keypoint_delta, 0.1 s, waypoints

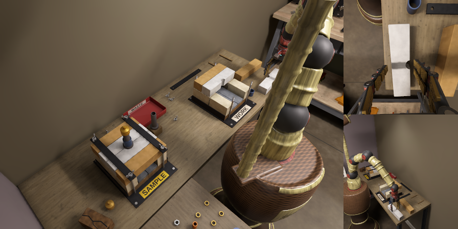R 621 902 1151, -1 100 0, -75 -1 66, 73. Base. Camera 981, 0 74 67, 100 0 0

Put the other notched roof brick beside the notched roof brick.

R501517497497501502497498502 B500501500
